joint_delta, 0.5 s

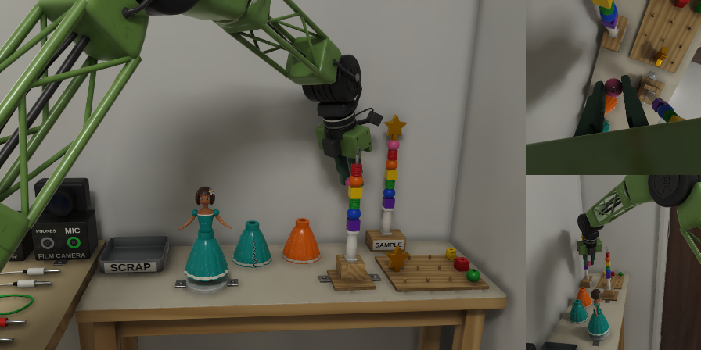R joints -6 37 79 -6 45 18, 1019 81 157, 33 -4 -94, -14 -99 0, 25. Torso joints 411. Base. Camera 173 -495 465, 68 68 -27, 71 -70 1

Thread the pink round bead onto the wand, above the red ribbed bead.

R526441482515576466495 B500500500
